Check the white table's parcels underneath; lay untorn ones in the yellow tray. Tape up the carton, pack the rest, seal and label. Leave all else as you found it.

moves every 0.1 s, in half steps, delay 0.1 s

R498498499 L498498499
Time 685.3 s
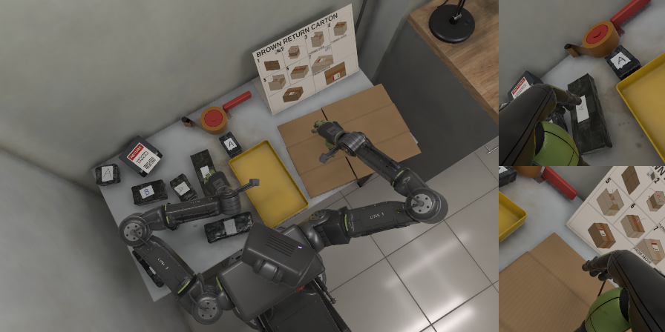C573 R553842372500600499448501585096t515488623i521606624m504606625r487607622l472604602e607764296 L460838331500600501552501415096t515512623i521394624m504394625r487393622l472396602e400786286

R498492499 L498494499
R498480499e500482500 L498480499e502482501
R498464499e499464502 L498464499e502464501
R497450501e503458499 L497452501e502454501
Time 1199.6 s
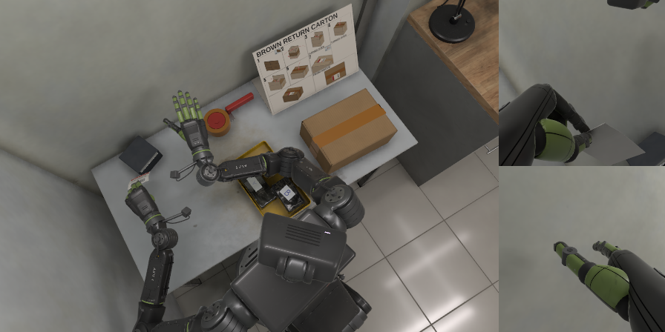C573 R432796380474553581484415550041t573589582i526639602m504650605r484639603l464618591e520817346 L390811327456564563537577447000t515456623i516446625m506455562r490457556l478458551e408810208

Rt489508496l498502497 Lt503490495i502512495
Rt494503500l499503497 Lt503491496
Li502513495 B493499499
Lt503490497 B481496497
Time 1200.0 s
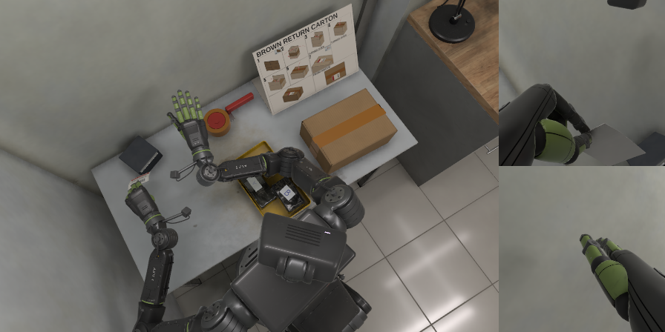C573 R432796380474553581483415550030t556603575i527643597m504653602r482645598l460623586e520817346 L390811327456564563537577447000t515457623i516447625m506455562r490457556l478458551e408810208

Rt500500499 B468493494
R514490492501500503500t501500499 B457491492
Rt500500499 B449490491
B443489491
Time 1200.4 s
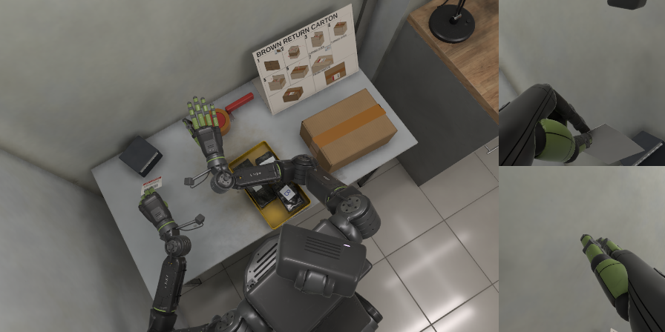C573 R448796373476553581485415551029t556604574i527643597m504653602r482645598l460623585e532818338 L405811320457564564535577447000t515457623i516447625m506455562r490457556l478458551e418810202

R499500502 B440489490
B440489489
B444489490
B451490492
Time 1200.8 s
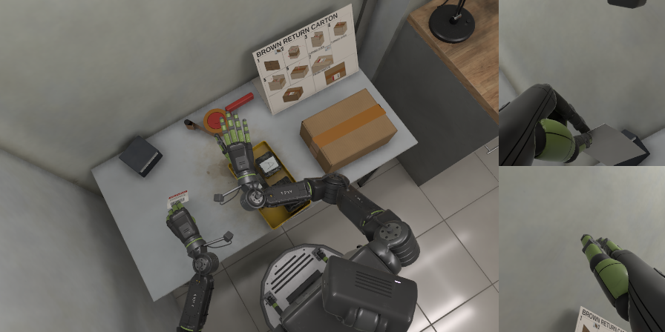C573 R473796359478553582487415551029t555604574i527643597m504653602r482645598l460623585e556818322 L428811308459564565534577446000t515457623i516447625m506455562r490457556l478458551e438810190

B460492493
B471494495
B484497497
B496497498
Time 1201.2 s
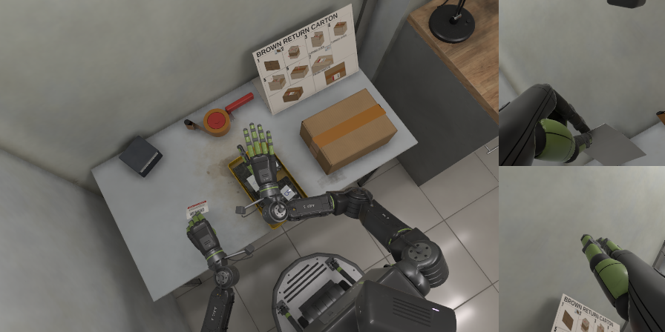C573 R489795350479553582488415551029t555604574i527643597m504653602r482645598l460623585e572817310 L443810300460564566533577445000t515457623i516447625m506455562r490457556l478458551e452810181

R494504506 B502491496
B505480492
B506468488
B507458484
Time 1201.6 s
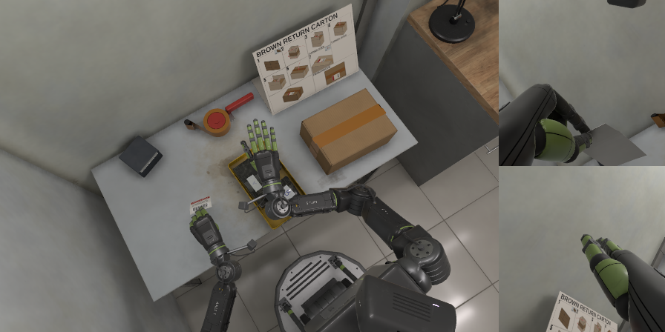C573 R493796356482553583488415551029t555604574i527643597m504653602r482645598l460623585e577817313 L446811306462564566532577444000t515457623i516447625m506455562r490457556l478458551e455810185

B508449480
B509443477
B509439476
B510437475
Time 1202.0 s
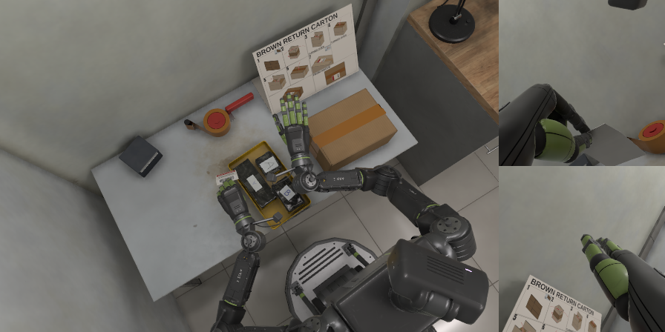C573 R520796378486553584492415552029t555604574i527643597m504653602r482645598l460623585e598818328 L470811331466564569528577442000t515457623i516447625m506455562r490457556l478458551e468811208

B510437475
B510440476
B509444478
B508450480
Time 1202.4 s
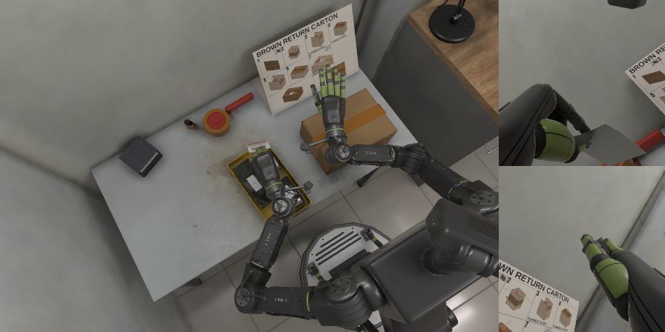C573 R551796401493553584496415553029t555604574i527643597m504653602r482645598l460623585e625818345 L497811358471564571524577440000t515457623i516447625m506455562r490457556l478458551e486810235

B507458483
B505467487
Lt504489496i502513494 B504478491
B502490496
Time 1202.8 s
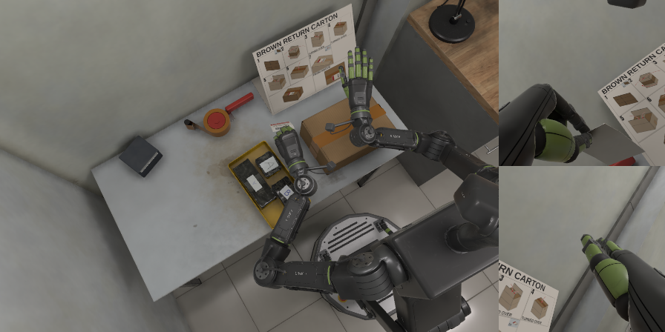C573 R572796414496553585498415553029t555604574i527643597m504653602r482645598l460623585e644818356 L516811374474564572521577439000t515457623i516447625m506455562r490457556l478458551e500810253

hold
hold
hold
hold
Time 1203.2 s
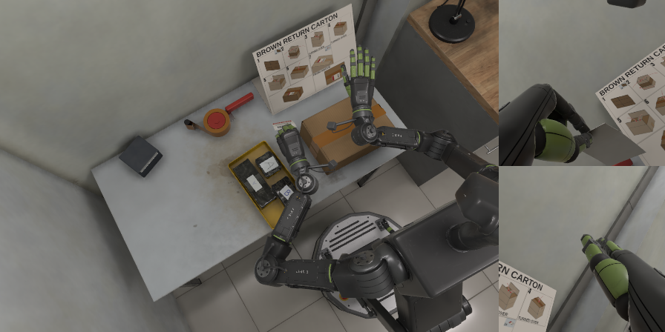C573 R572796414497553585498415553029t555604574i527643597m504653602r482645598l460623585e647817357 L516811375475564572521577439000t515457623i516447625m506455562r490457556l478458551e502810256

hold
hold
hold
hold
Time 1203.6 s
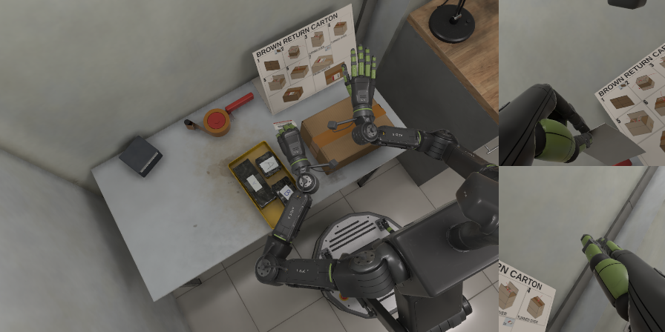C573 R572796415497553585498415553029t555604574i527643597m504653602r482645598l460623585e647817357 L517811375475564572521577439000t515457623i516447625m506455562r490457556l478458551e502810256

R514496499496490495500 L512490503490504501500
R532496500491478488500 L524480510477510500500
R553494501485464482500 L540468519463518499500
R564492501481454477500 L552460522453526500500
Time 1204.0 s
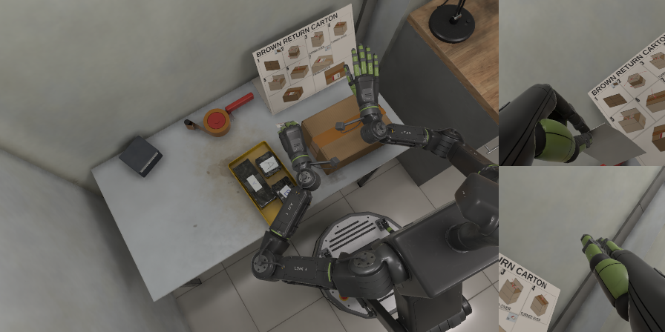C573 R576796415491557581487418556029t555604574i527643597m504653602r482645598l460623585e653818359 L520809376478572566518569430000t515457623i516447625m506455562r490457556l478458551e500807259

R570492500479448473500e637452532 L557458522453534500500
R568494499478446471500e642430528 L557460522458542496500
R567498497478446471500e637416516 L557466522466548491500
R564506498477446472500e628406504 L556472519477552488500
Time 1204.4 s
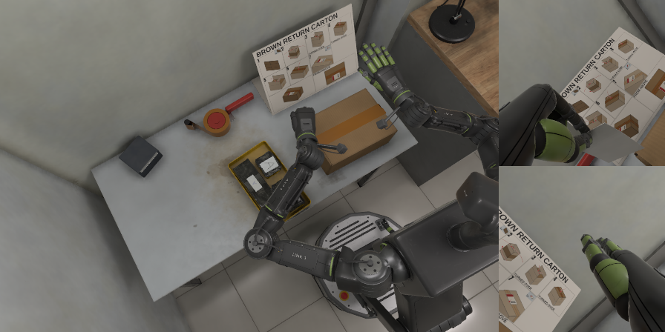C573 R590796415477573564448435555029t555604574i527643597m504653602r482645597l460623585e682808365 L533801381494590542495542409000t515457623i516447625m506455562r490457556l478458551e495790274

R561512499477448472500 L553482517488552486500
R558514500478452475500 L548486517496552484500
R557516501479456476500 L546490516504548481500
R555518505481456477500e538454490 L544494517512544479500
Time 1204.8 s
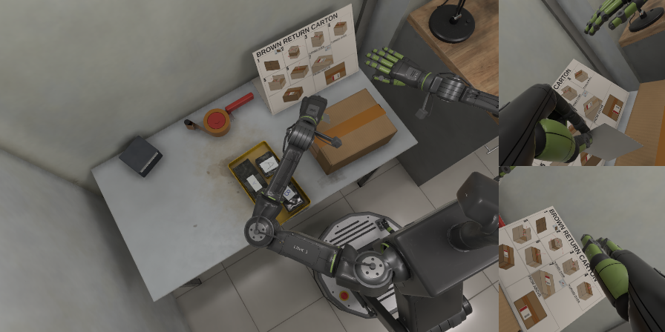C573 R604800414473587541419457539029t555604574i527643597m504653602r482645597l460623585e705789364 L545797385517593532463536414000t515457623i516447625m506455562r490457556l478458551e496783283

R555524505479454476500e514480496 L545500515520542477500
R557534501476452474500e495496504 L547508514530540473500
R558540500477448472500 L549514515536538470500
R558544500477446472500 L550518513542530469500
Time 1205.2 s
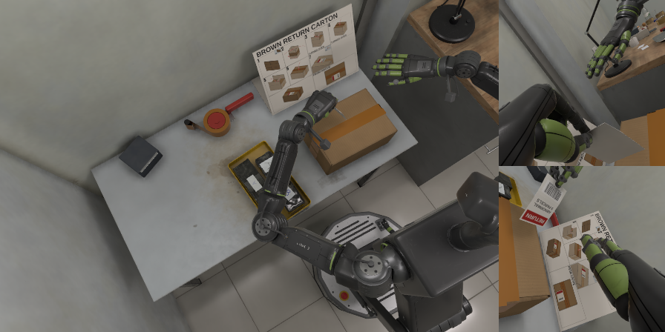C573 R617807414480596518403478512029t555604574i527643597m504653602r482645597l460623585e711782363 L557798389544581538448557437000t515457623i516447625m506455562r490457556l478458551e501791287

R552542498478452475500 L545516510541522471500
R539530497483464481500 L533514508532514477500
R525520496490476485500 L521508503523510485500
R510508494495488492500 L510502499
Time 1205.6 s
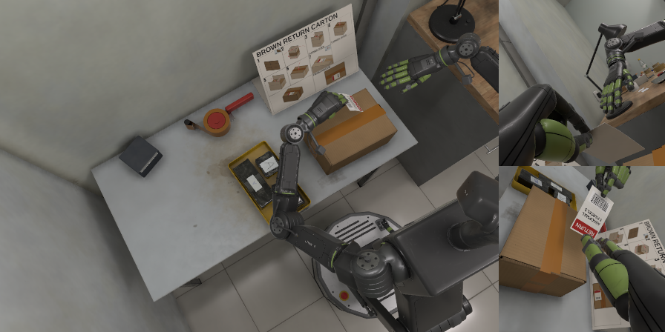C573 R627815414492600500402492482029t555604574i527643597m504653602r482645597l460623585e705783367 L566801393564560549453580463000t515457623i516447625m506455562r490457556l478458551e514810290

hold
hold
hold
hold
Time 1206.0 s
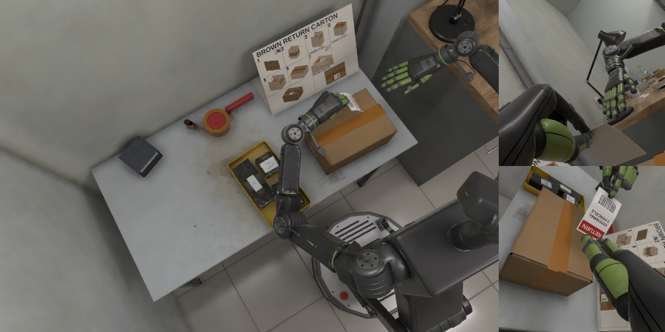C573 R628816413494600499402494479029t555604574i527643597m504653602r482645597l460623585e703783368 L567801393565557549454582466000t515457623i516447625m506455562r490457556l478458551e517812291

R495504497 L500530500
R490508497 L498560503
R484514495 L496570502
R482516494501500498500 L494562499500498500500
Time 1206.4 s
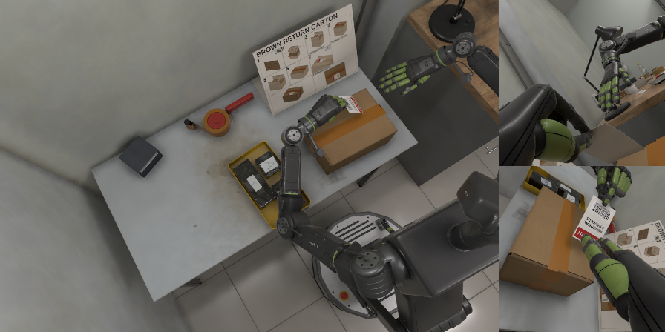C573 R627817413494600499402494479029t555604574i527643597m504653602r482645597l460623585e702784368 L567810394565558549454582466000t515457623i516447625m506455562r490457556l478458551e520814291

R482516492 L491548495499498502500
R482516492 L490534494498500503500
R482518492 L486528492496500507500
R479518492 L486528492495500509500
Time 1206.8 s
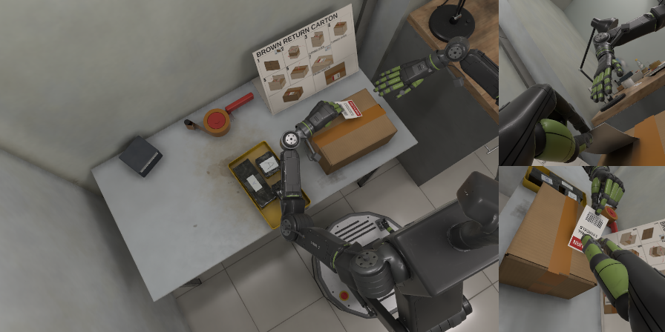C573 R623822412495600499402495479029t555604574i527643597m504653602r482645597l460623585e700786369 L565820393564559549453581464000t515457623i516447625m506455562r490457556l478458551e523818290

R474520489 L487526490492500509500
R470524484 L489526491492500509500
R465528481 L490528494494500510500
R462530478 L492528493492500509500e490492501
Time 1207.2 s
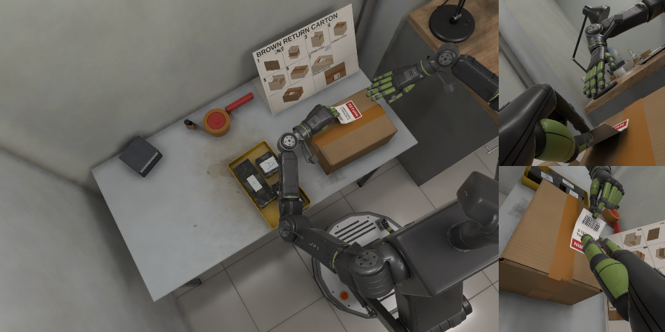C573 R617827410495600499402495479029t555604574i527643597m504653602r482645597l460623585e698788369 L562827392560566545447575460000t515457623i516447625m506455562r490457556l478458551e521818288

R459542476 L494520494493500508500e490492501
R459554478 L496512495497500505500e496496502
R471552485
R485542491
